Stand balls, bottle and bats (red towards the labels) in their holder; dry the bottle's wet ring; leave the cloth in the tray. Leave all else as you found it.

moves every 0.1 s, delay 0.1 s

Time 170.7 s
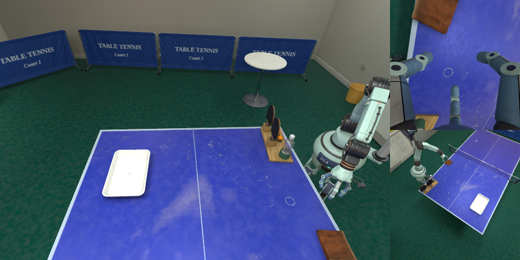C540 R676729407479593471403482514084t500450647i543525647m457525647e731626487

hold
R502506494500499500500
R505512489501498499500
R508519483502497499500
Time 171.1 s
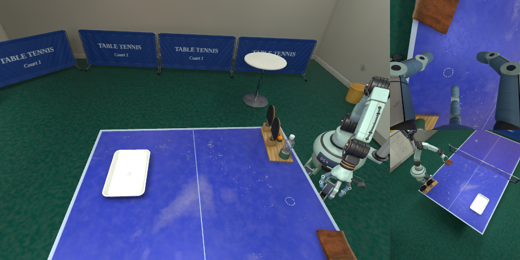C540 R676729406479593471403482513084t500450647i543525647m457525647e731627486

R510525477502496499500
R512530472501495499500
R513532470501494499500
R514534469501494499500
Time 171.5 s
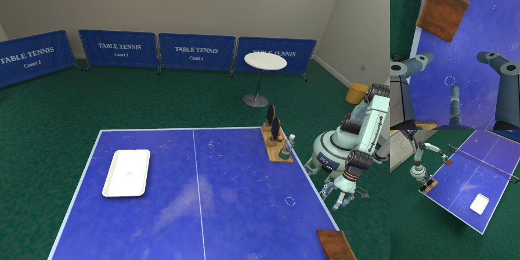C540 R681740397482595473402484507084t500450647i543525647m457525647e728633476

R514534469501495499500
R514534468500495500500
R513533469499495500500
R512530473499495500500
